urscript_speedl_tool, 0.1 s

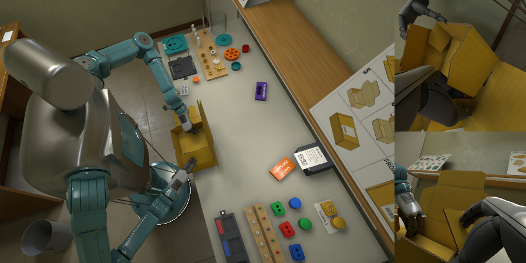R -167 902 295, 17 61 77, 71 -62 33, 95, tips 15 -18 121, 19 94 124, 5 89 125. L -138 973 513, 40 91 10, -18 -3 98, 0, tips 16 -37 124, 21 -49 125, 4 -49 124. Base. Camera 993, -11 88 45, 99 13 0

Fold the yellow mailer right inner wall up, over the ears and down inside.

speedl(in_tool([0.000, 0.000, 0.000, -0.05, -0.03, 0.04]), a=5) # right
rq_move(9) # right
set_thumb([0.000, 0.000, 0.000]) # right
set_index([0.007, -0.016, 0.002]) # right
set_middle([0.000, 0.000, 0.000]) # right
speedl(in_tool([0.000, 0.000, 0.000, 0.00, 0.00, 0.00]), a=5) # left
rq_move(255) # left
set_thumb([0.000, 0.000, 0.000]) # left
set_index([0.000, 0.000, 0.000]) # left
set_middle([0.000, 0.000, 0.000]) # left
set_base([0.000, 0.000, 0.00])
